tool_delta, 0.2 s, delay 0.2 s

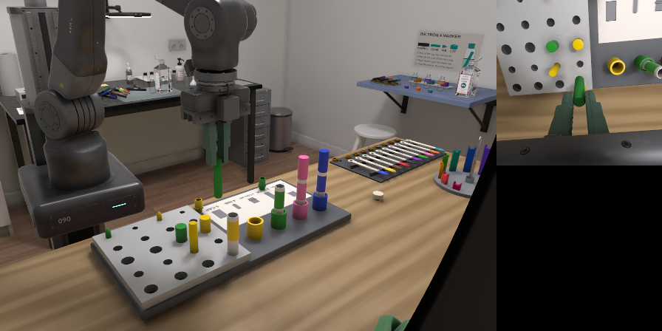R -52 252 641, 0 100 0, 78 0 62, 14. Camera 464, 0 39 92, 100 -1 0

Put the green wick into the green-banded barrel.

R495600489499500500498
